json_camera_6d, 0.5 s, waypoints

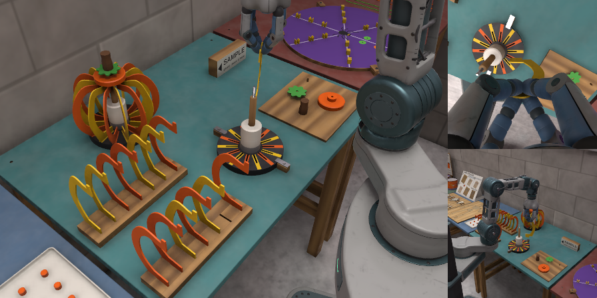R 85 -236 964, -1 73 68, 83 -37 41, 4, tips 0 -10 157, 11 0 157, 0 12 157, -13 0 157. Base. Camera 748, 1 -73 -69
{"arm": {"position": [0.085, -0.236, 0.964], "rotation": [-0.553, -0.568, 0.609, 0.833, -0.373, 0.409], "gripper": 0.004, "thumb": [0.000, -0.010, 0.157], "index": [0.011, 0.000, 0.157], "middle": [0.000, 0.012, 0.157], "ring": [-0.013, 0.000, 0.157]}, "base": [0.000, 0.000, 0.000]}

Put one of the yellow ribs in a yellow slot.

{"arm": {"position": [0.082, -0.185, 0.996], "rotation": [-0.531, -0.583, 0.615, 0.847, -0.361, 0.390], "gripper": 0.000, "thumb": [0.000, 0.002, 0.151], "index": [-0.005, 0.000, 0.146], "middle": [-0.001, -0.005, 0.147], "ring": [0.007, 0.000, 0.146]}, "base": [0.000, 0.000, 0.000]}
